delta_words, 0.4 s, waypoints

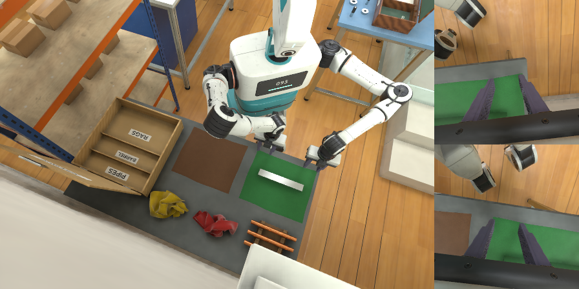R 209 1139 476, 0 100 0, 93 0 -37, 50. L 420 1142 388, -1 100 0, 94 1 -35, 50. Base. Camera 1983, -2 91 41, 100 2 0

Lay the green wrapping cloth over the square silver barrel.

R down 29 near 4 cw 1 L left 1 down 27 near 3 cw 2
